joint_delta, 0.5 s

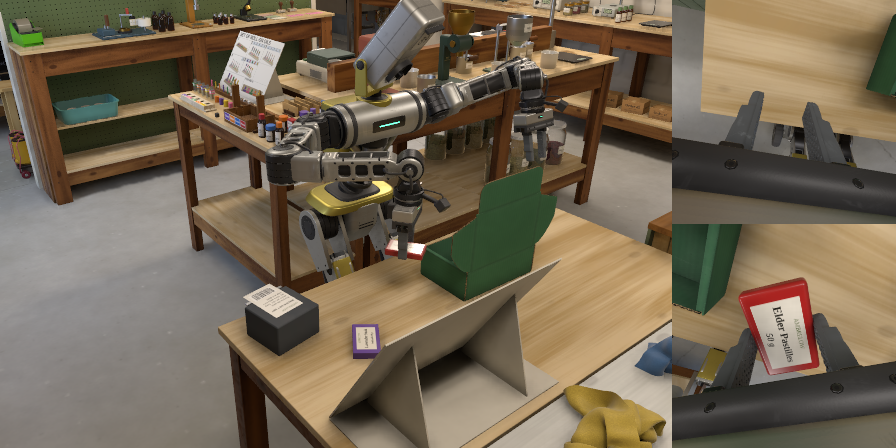R joints 97 48 -91 96 95 -94 11, 469 -233 120, 0 -1 -100, 60 -80 0, 55. L joints 132 68 -112 118 101 -89 48, 405 290 216, 26 0 -97, 0 -100 0, 40. Torso joints 372. Base. Camera 1437 -1091 842, -74 50 -46, 57 82 -1

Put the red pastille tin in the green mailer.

R493255492337505521897492 L499501499502498502501500 T502 B500500500
